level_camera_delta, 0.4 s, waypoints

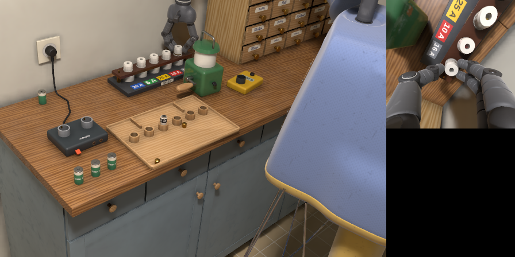R 26 862 1789, 0 100 0, -94 0 33, 26, tips 0 -25 177, 15 24 178, -15 24 178. Camera 1817, 5 57 82, 100 -9 0

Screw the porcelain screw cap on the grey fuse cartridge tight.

R500493501500413501502t500499499i500500500m500502500
